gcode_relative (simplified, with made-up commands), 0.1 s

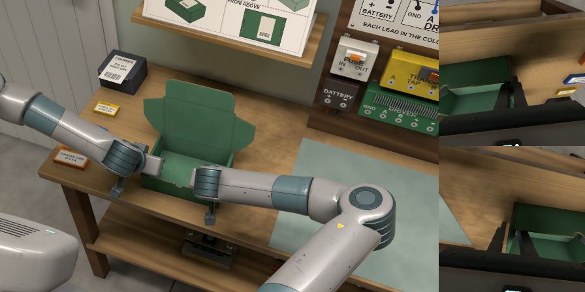R 643 -107 787, 58 4 -82, -6 100 0, 30. L 630 102 791, 57 4 -82, -6 100 0, 8. Base. Camera -79 -297 1869, 61 18 -78, 34 -94 5

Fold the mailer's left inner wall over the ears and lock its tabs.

T1 G91 G1 X-8.8 Y-0.7 Z13.1
T2 G91 G1 X0.0 Y0.0 Z0.0 A0.0 B0.0 C0.0 S4.5
